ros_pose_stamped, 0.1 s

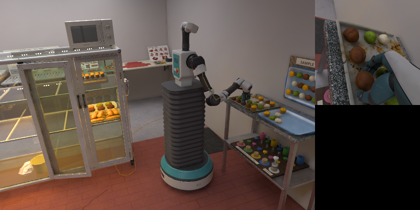R 454 -255 20, 0 0 -100, 65 76 0, 42, tips 15 17 124, 24 75 126, 6 75 125, -10 40 66, -21 39 60. Base. Camera -850 -1792 807, 28 88 -38, 95 -32 -5
pose: {position: {x: 0.4540, y: -0.2551, z: 0.0198}, orientation: {x: -0.349, y: -0.937, z: -0.001, w: 0.001}}
gripper: {position: 0.0425}
thumb: {thumb_x: 0.0149, thumb_y: 0.0175, thumb_z: 0.1244}
index: {index_x: 0.0241, index_y: 0.0748, index_z: 0.1259}
middle: {middle_x: 0.0062, middle_y: 0.0751, middle_z: 0.1255}
ring: {ring_x: -0.0096, ring_y: 0.0402, ring_z: 0.0662}
little: {little_x: -0.0214, little_y: 0.0392, little_z: 0.0598}
base: {forward: 0.0000, left: 0.0000, turn_left: 0.000}

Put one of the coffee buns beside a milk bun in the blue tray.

pose: {position: {x: 0.4538, y: -0.2553, z: 0.0193}, orientation: {x: -0.349, y: -0.937, z: -0.001, w: 0.001}}
gripper: {position: 0.0270}
thumb: {thumb_x: 0.0149, thumb_y: 0.0204, thumb_z: 0.1234}
index: {index_x: 0.0232, index_y: 0.0723, index_z: 0.1249}
middle: {middle_x: 0.0063, middle_y: 0.0735, middle_z: 0.1246}
little: {little_x: -0.0212, little_y: 0.0392, little_z: 0.0604}
